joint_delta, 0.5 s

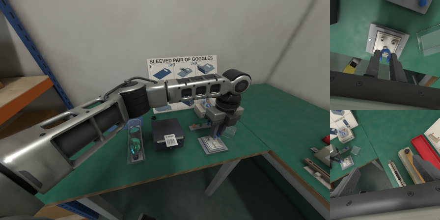R joints 101 93 -44 107 -78 102 8, 342 -440 373, 66 11 -75, 19 -98 3, 110. L joints 84 -6 -81 64 84 -96 -79, 449 -99 74, -6 -4 -100, 52 -86 0, 21. Torso joints 276. Base. Head 15 38. Camera 123 23 412, 76 20 -61, 26 -97 0

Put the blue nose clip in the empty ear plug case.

R500500500500500500500500 L471490482497480523472496 B500500500
